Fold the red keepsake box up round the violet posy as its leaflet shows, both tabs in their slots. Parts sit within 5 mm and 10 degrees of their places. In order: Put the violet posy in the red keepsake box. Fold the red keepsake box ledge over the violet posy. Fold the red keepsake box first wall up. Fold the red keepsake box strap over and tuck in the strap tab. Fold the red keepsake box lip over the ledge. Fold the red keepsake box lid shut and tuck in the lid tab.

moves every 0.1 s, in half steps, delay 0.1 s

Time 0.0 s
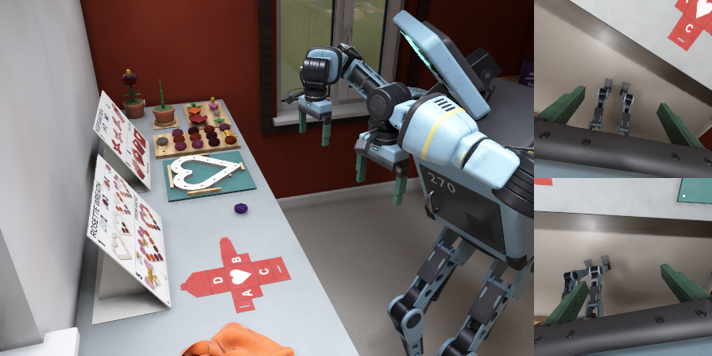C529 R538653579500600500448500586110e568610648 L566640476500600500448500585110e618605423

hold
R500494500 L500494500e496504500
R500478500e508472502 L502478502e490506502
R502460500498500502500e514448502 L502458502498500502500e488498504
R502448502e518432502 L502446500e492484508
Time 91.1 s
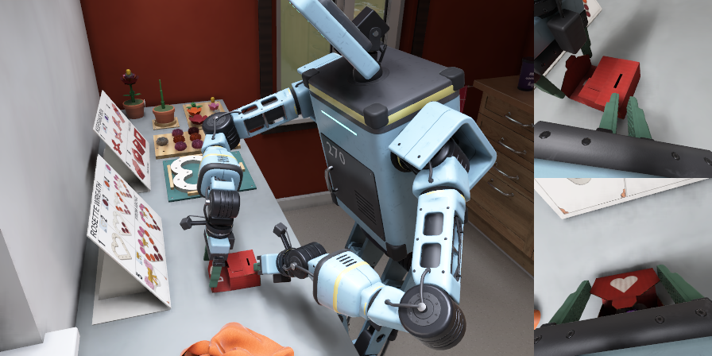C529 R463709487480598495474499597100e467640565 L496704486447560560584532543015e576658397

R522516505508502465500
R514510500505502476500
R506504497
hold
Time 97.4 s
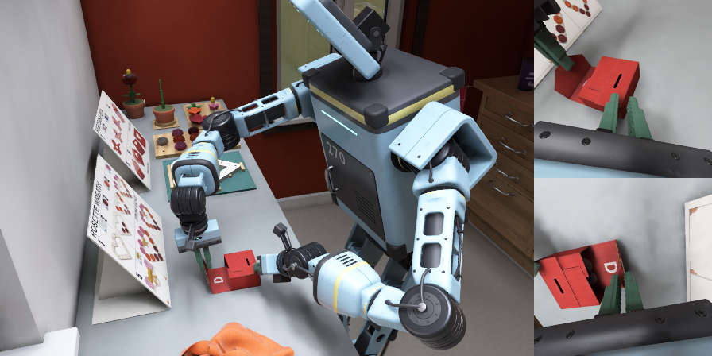C529 R460704486511599502404511476008e467637560 L496704486447560560584532543015e576658397

R498500500500500500495
hold
hold
hold
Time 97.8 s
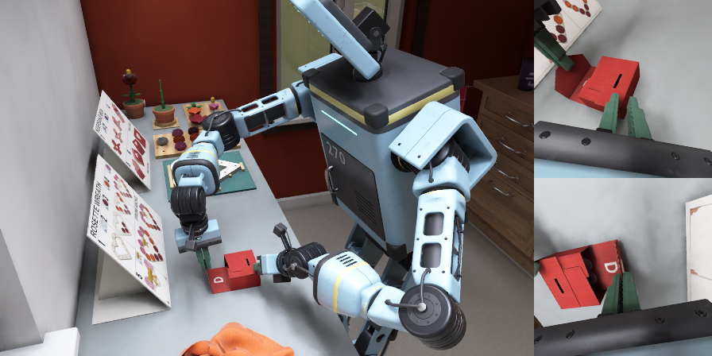C529 R460704486511599502404511476003e467637560 L496704486447560560584532543015e576658397

hold
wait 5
R498500500500500500540
R496498500500500500540
R494494499500500500540
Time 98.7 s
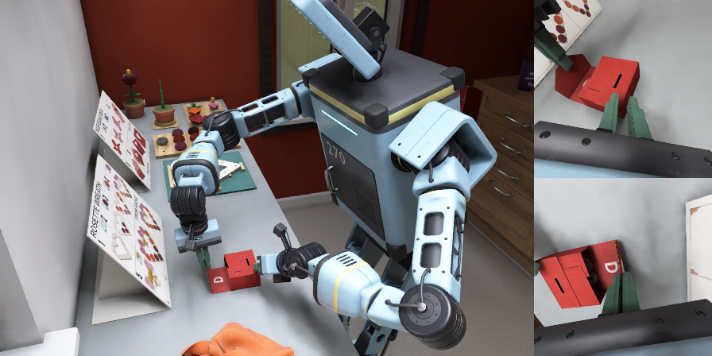C529 R460704486512599503404512476003e467637560 L496704486447560560584532543015e576658397

R494492497500500500526
R492490497
R492488497
R492490497
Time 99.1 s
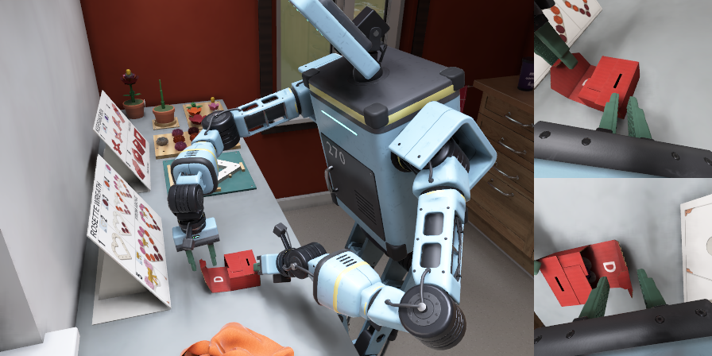C529 R459703486511599503404512476044e467636560 L496704486447560560584532543015e576658397

R496494498
hold
R500500500
hold
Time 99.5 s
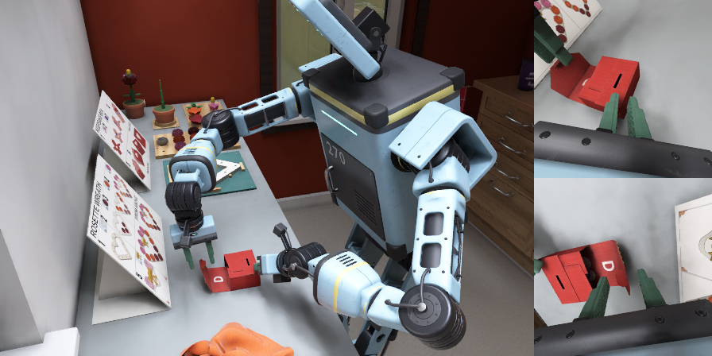C529 R458701486511599503404512476044e467635559 L496704486447560560584532543015e576658397

R498502500500500500540
R498502500500500500540
R500502500500500500540
R500500500500500500540
R500500500500500500537
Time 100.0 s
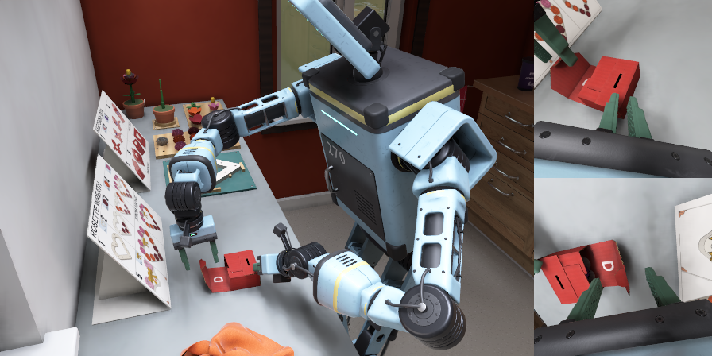C529 R458701486511599503404512476073e467635559 L496704486447560560584532543015e576658397

hold
hold
hold
R498502500500504500500
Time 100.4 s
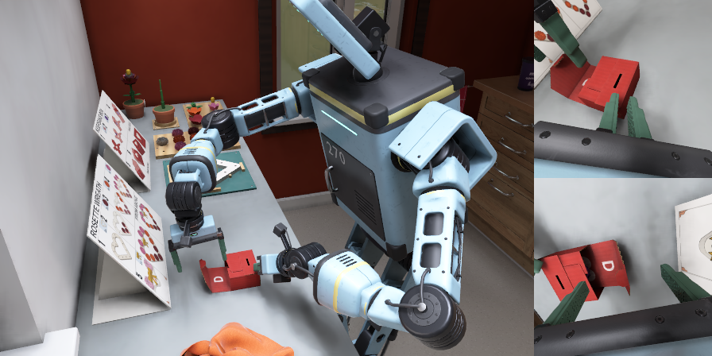C529 R458701486511599503404512476110e467635559 L496704486447560560584532543015e576658397

R498502500504524500500
R498502500506546501500e500496498
R500502498506556503500
R498502500506558503500
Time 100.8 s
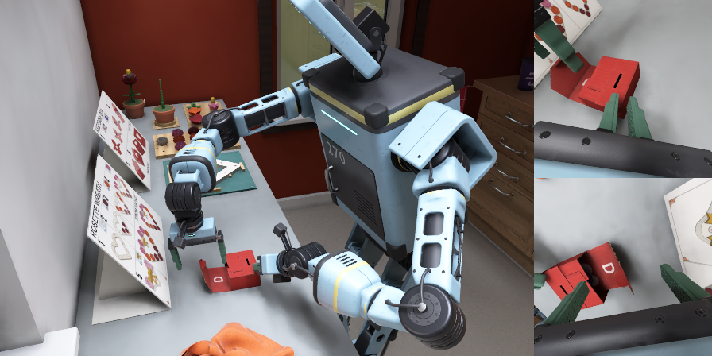C529 R458701486511599503401511499110e467635559 L496704486447560560584532543015e576658397

R498502500506558501500
R498502500506558501500
R498502498506558501500
R498502498508556503500e498496498
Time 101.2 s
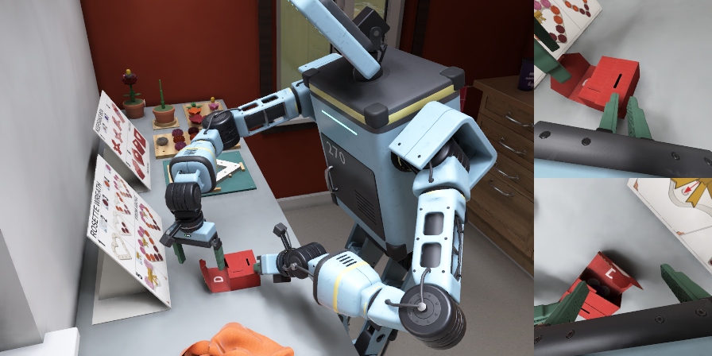C529 R458702486511599502409509541110e467636559 L496704486447560560584532543015e576658397

R498500500508556503500
R498500500506558501500
R498502500506558501500
R498504500506558501500
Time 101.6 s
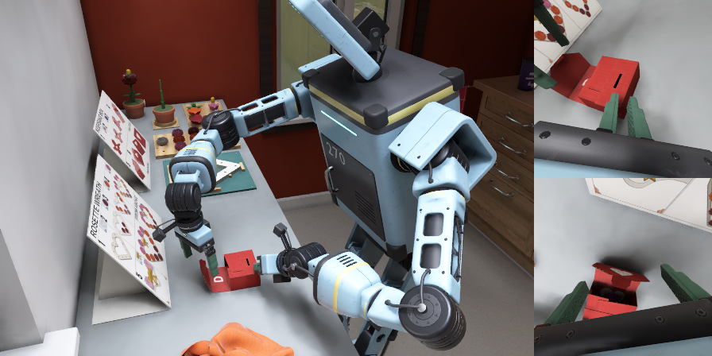C529 R457702486511599502435505576110e467636559 L496704486447560560584532543015e576658397

R498502498506556501500
R498504500506552499500
R502512500509536491500
R506520501508520483500
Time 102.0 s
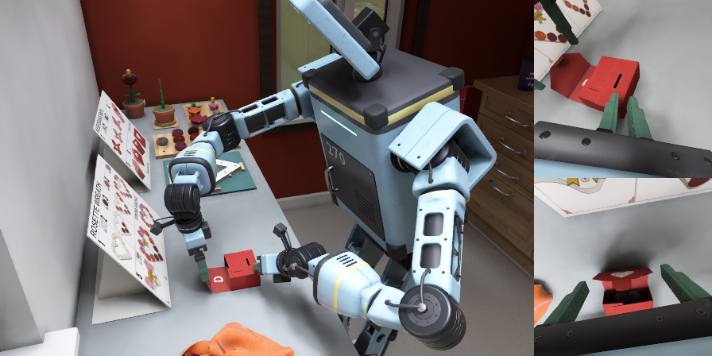C529 R457702486512599503470501595110e467637559 L496704486447560560584532543015e576658397

R508524501509510477500
R508524503507502475500e518510466
R506516501504500482500e513504475
R502506500501500492486
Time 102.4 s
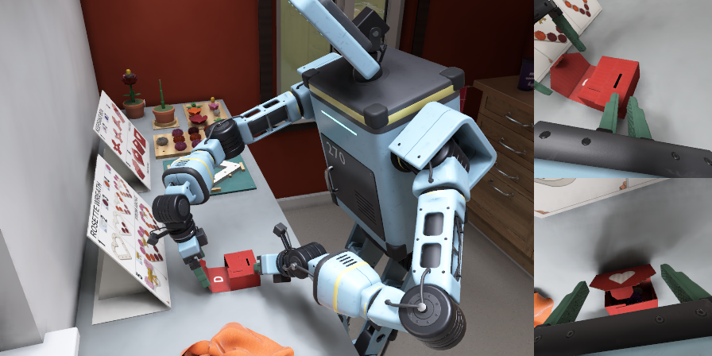C529 R459707486529596507476500597110e470640553 L496704486447560560584532543015e576658397

hold
hold
hold
hold
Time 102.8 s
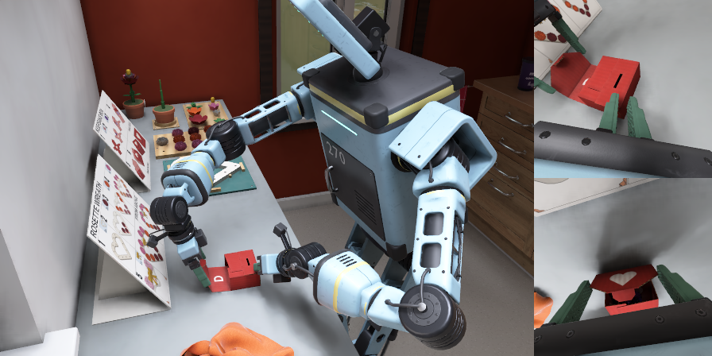C529 R459707486531595507476500597099e471641552 L496704486447560560584532543015e576658397

hold
R508496503500500502506
R520490504
R527490507
R529490507
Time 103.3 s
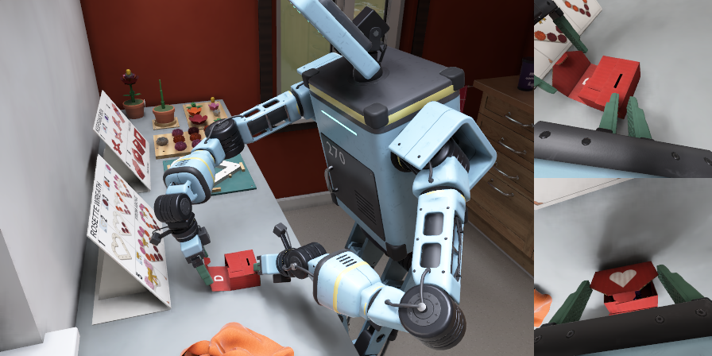C529 R462706487529595507476500597100e470640554 L496704486447560560584532543015e576658397

R529490507502500496500
R530488506503500494500
R528486505501500492500
R528484505501500490500
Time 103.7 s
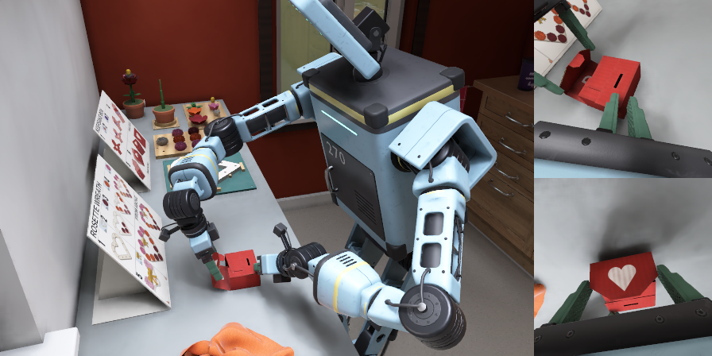C529 R468704488531595508475499597099e469641558 L496704486447560560584532543015e576658397

R530486505502500486500
R532488506504500484500
R532490506504502484500
R532496506502502484500
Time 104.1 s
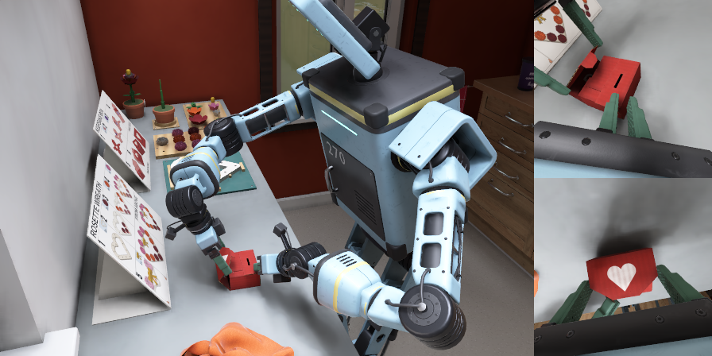C529 R473701490538592510475499597099e469641559 L496704486447560560584532543015e576658397

R532502506502502484500
R530506506502500486500e502508504
R520504504501500492500
hold
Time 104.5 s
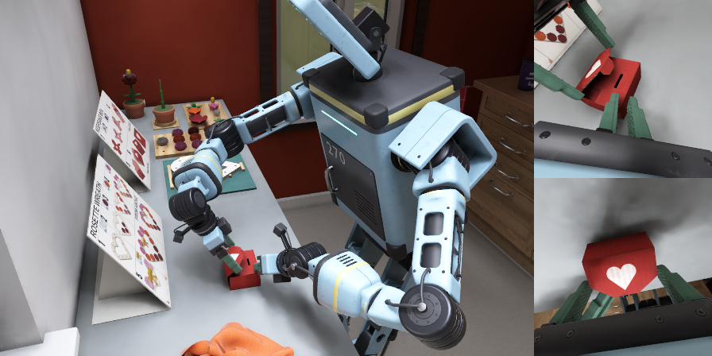C529 R480700491548587513475499597099e469643559 L496704486447560560584532543015e576658397

hold
hold
R500508498494500513500
R502512498491500529500
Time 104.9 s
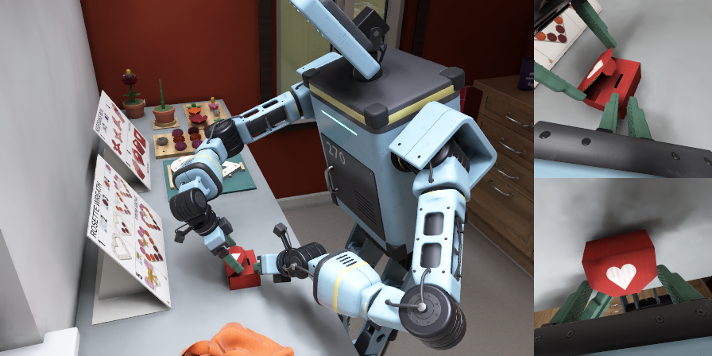C529 R481700491547587513475499597099e469643560 L496704486447560560584532543015e576658397

R504510498490500535500
R502510498490500533500
R500508498491500529500
R500508498491500527500
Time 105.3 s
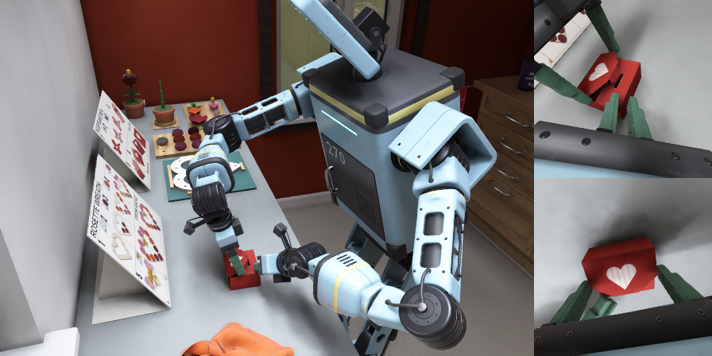C529 R481703492524597508476498597099e467641564 L496704486447560560584532543015e576658397

R500508498493500525500
R500506498493500521500
R500504500494500513500
hold
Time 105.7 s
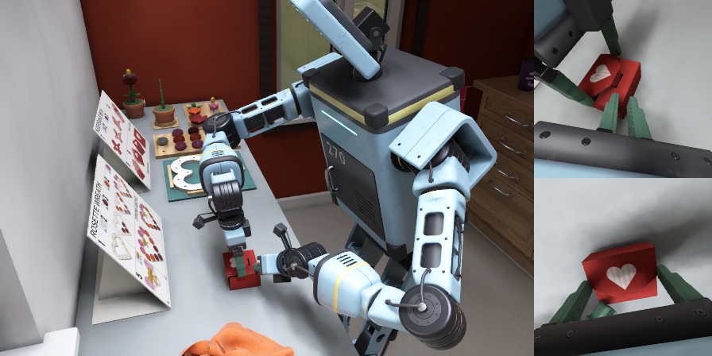C529 R482704492508600504476498597099e467640566 L496704486447560560584532543015e576658397

hold
hold
hold
R502504498498500504505
R502506498497500510500
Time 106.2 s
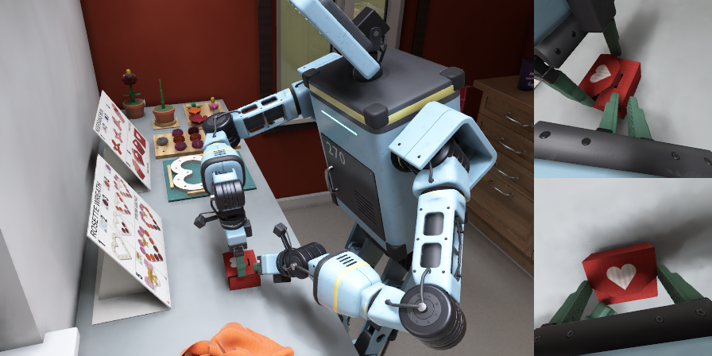C529 R482704492505600503476499597099e466640566 L496704486447560560584532543015e576658397

R504508500497500512500
R502510500497500510500
R502512500
R502516500
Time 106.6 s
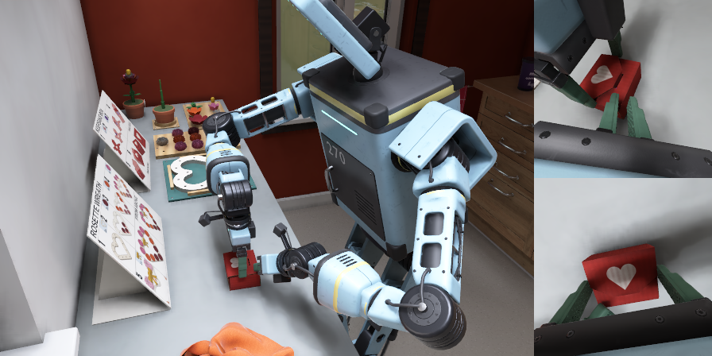C529 R482705492497600501476498597099e466640566 L496704486447560560584532543015e576658397

R502516500500500500500
hold
hold
R502514500501500488500e500502502
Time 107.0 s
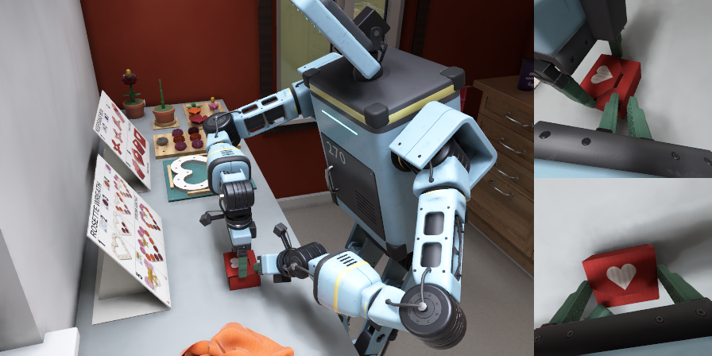C529 R482705492496600500476499597099e467640566 L496704486447560560584532543015e576658397

R502512500503500476500
R502512500503500472500
R502512500503500472500
R502512500502500482500
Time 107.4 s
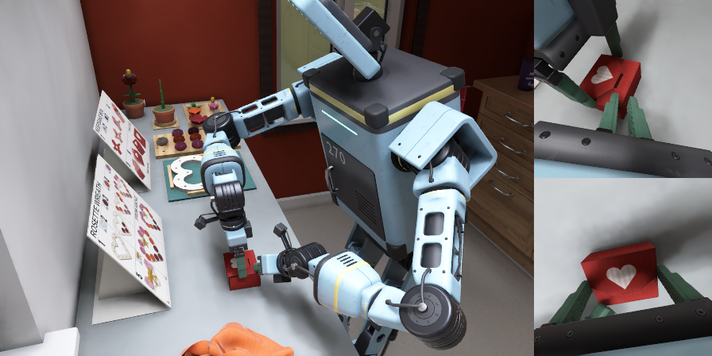C529 R482705492509600503476500597099e467641566 L496704486447560560584532543015e576658397

hold
hold
R500510500498500498507 L502496500
R500508500 L500482500500498496497
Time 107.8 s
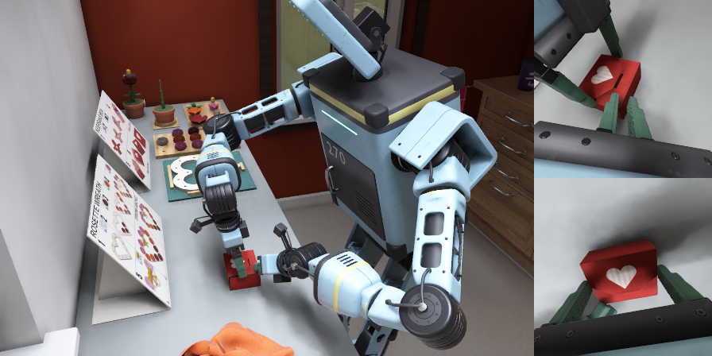C529 R482705492516599504476499597099e467641566 L496704486447560560584532543015e576658397

L489480507509492491497
L480490514518486484497
L476496517522482480500
L476498517522480480497
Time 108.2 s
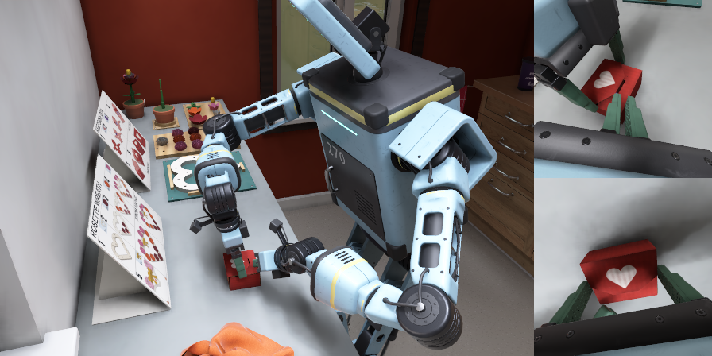C529 R482705492516599504476500597099e467641566 L494701488447560560584523550009e574658398

L474498515522480480500
L476498515520482482497
L485506508511490489500
L496512504504496496500
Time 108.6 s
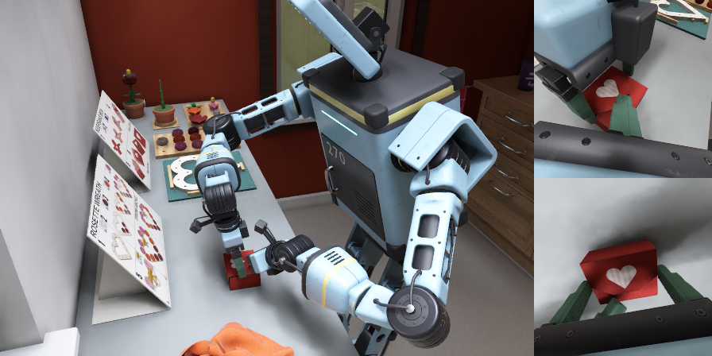C529 R482705492516599504476500597099e467641566 L489701491447558562577503563000e571663402

L500514500
L500512500
L500514500
L500518498
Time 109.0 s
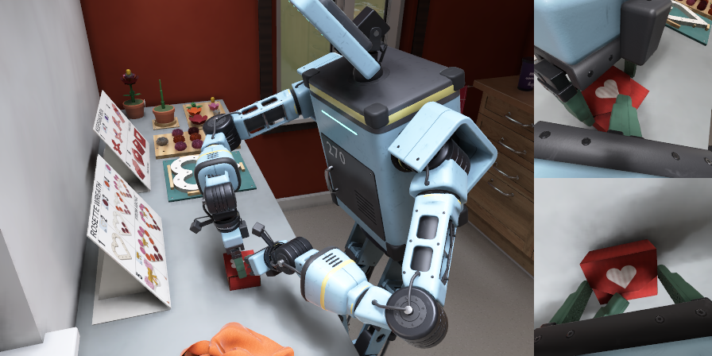C529 R482705492516599504476500597099e467641566 L488702492446557563576500565000e571664403

hold
L502516498
hold
hold
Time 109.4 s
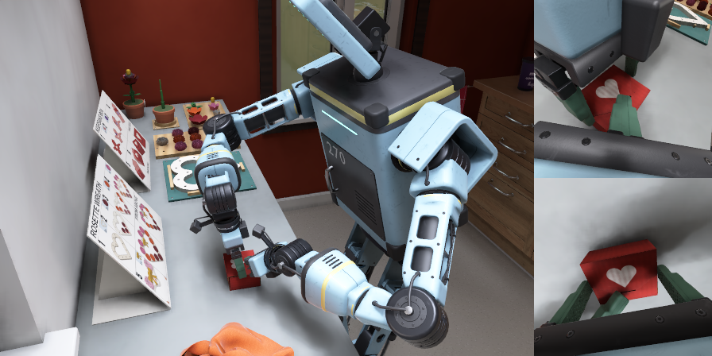C529 R482705492516599505476499597099e467641566 L488703492446556563576500565000e571664403

hold
R500502500
R500500500498500498510
hold
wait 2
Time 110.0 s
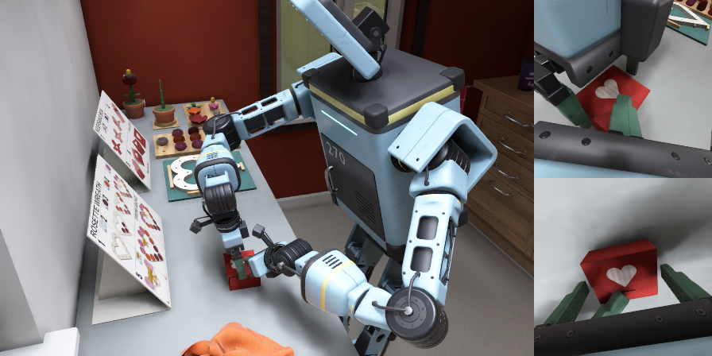C529 R482705492516599505476500597109e467642566 L488703492446556563576500565000e571664403

R498500500 L502510498
L502506498
L502500498
R500500500 L500496498
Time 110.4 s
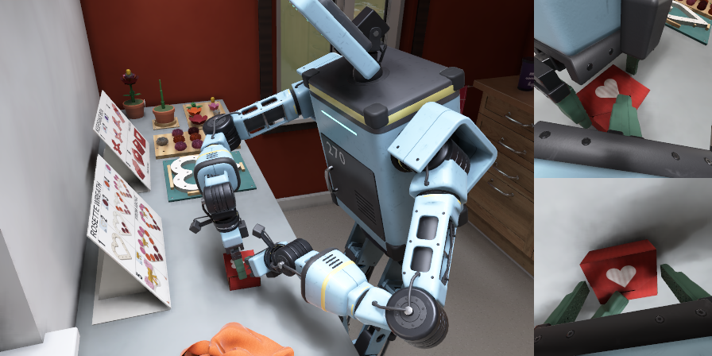C529 R482705492517598504476500597109e467642566 L488703492446557563576500565000e572664403

L500492500
L500494500
L500498500
hold
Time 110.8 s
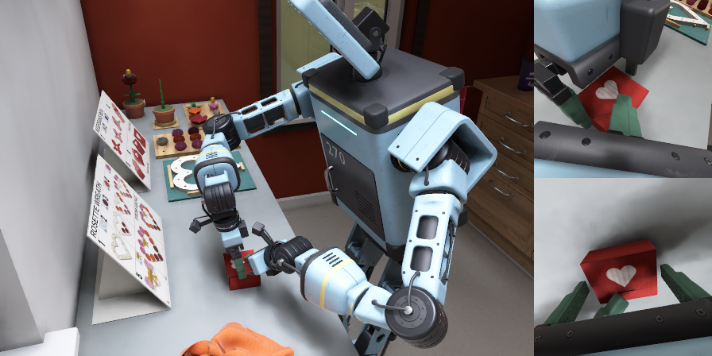C529 R482705492517599504476500597109e467641566 L488702492447557562576500565000e571664403

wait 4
R502502500
hold
hold
hold
R500480504 L522492488
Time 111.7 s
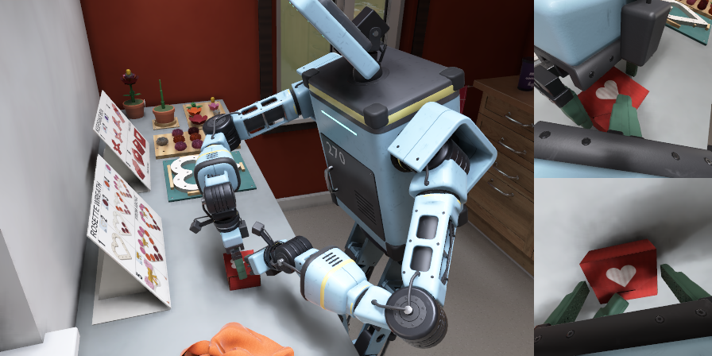C529 R482705492517598504476500597109e467642566 L488702492447557562576500565000e571664403

R498458514 L539482476498504498540
R496446536 L540478470493510495540
R497448560 L528480471487518492540
R493450580500500504500e483466577 L516480470481526492540
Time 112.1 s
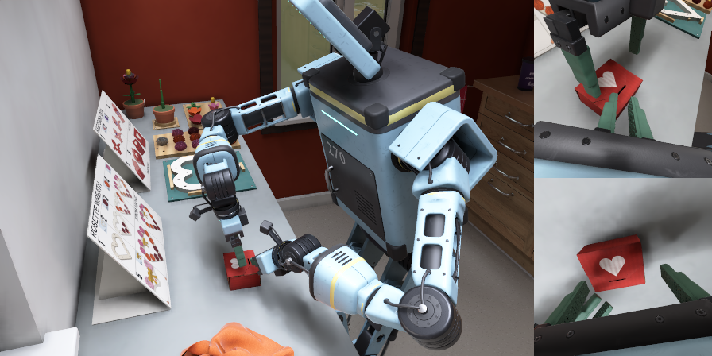C529 R482698495517599504476500597109e465638570 L494699487450560563578500562017e575659398

R494452588499500508500 L512480465479528489540
R495454592499502512500 L512480465477530487540
R499456593496502516500 L512480465477530487540
R499456593496502518500 L512478465479530489535e473454491
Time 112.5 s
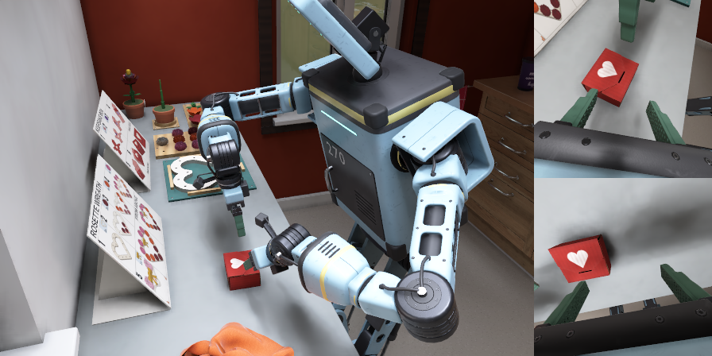C529 R481686516509600502477500597109e463632589 L498694479469574560590502543082e571647393

R500460587498502516500 L511478461479528489500
R498476554499502510500 L513474455477524489500
L516466446477518489500
L523456428477510491500
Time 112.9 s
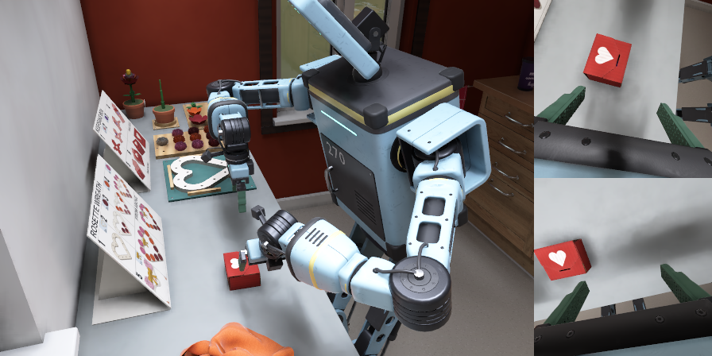C529 R481679530500600499478501598109e465626606 L500689472485583554597501526110e566638392

L525452422479504493500
L516466450486500496500
hold
L500500500
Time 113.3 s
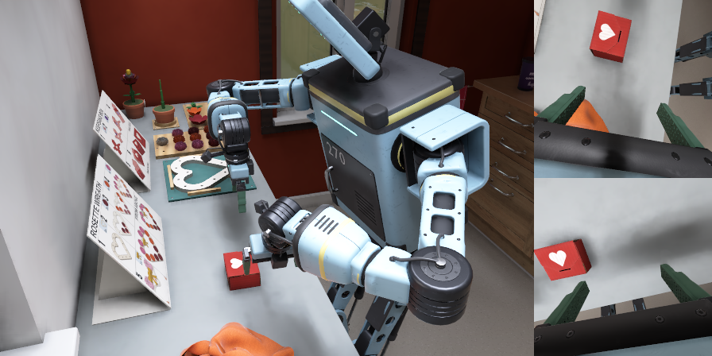C529 R481679530500600500478500598109e465626606 L505680458491591542598500522110e570630388

hold
hold
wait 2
R500498500
hold
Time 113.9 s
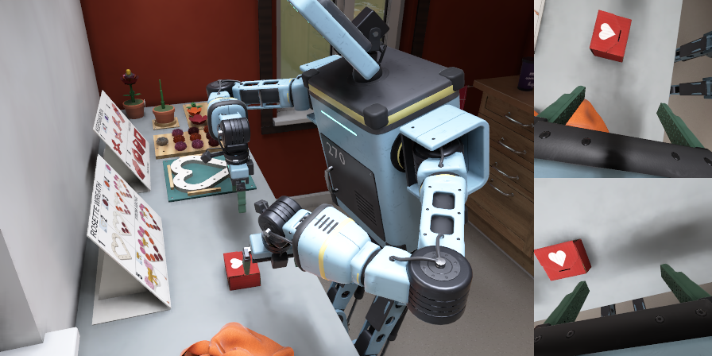C529 R481679530500600500478500598109e465626606 L504680458491591541598500522110e570630388

hold
hold
hold
hold
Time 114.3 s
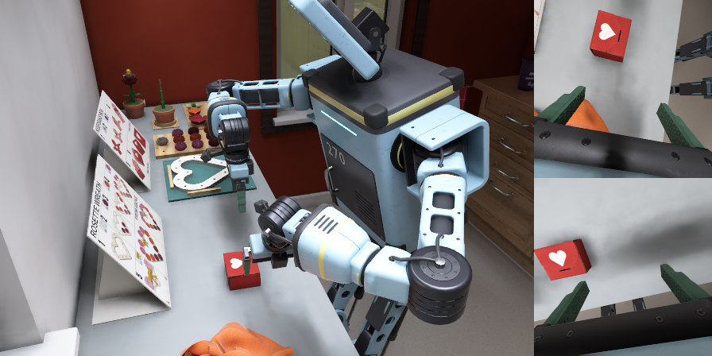C529 R481679530500600500478500598109e465626606 L504680458491591541598500522110e570630388

hold
hold
hold
hold
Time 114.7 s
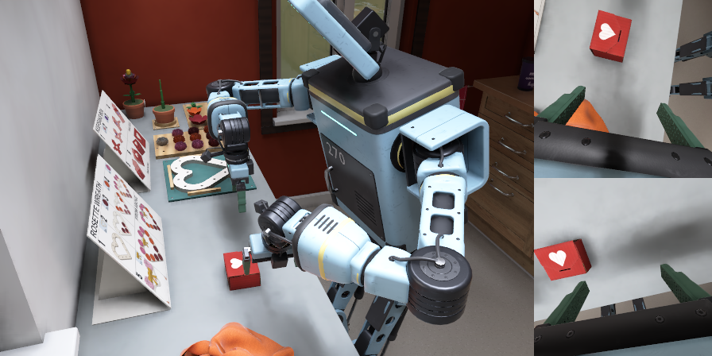C529 R481679530500600500478500598109e465626606 L504680458491591541598500522110e570630388

done
